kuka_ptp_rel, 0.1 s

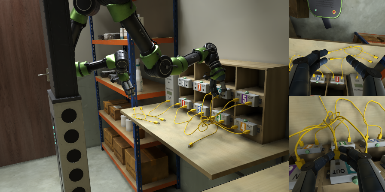R joints -13 28 75 -37 -101 -84, 650 -151 1073, 13 7 -99, -3 100 7, 10, tips 0 -14 145, 12 13 146, -12 13 146. L joints -29 -34 136 -43 -107 -67, 281 212 1062, 25 -1 -97, 0 100 -1, 46, tips 0 32 146, 12 -31 147, -12 -31 146. Torso joints 833. Base. Camera -247 -1193 1402, 40 89 -23, 91 -42 -5

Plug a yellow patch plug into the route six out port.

R: PTP_REL {A1 0.15, A2 0.36, A3 -0.50, A4 0.03, A5 0.20, A6 -0.03}
R: GRIP(0.0)
L: GRIP(46.2)
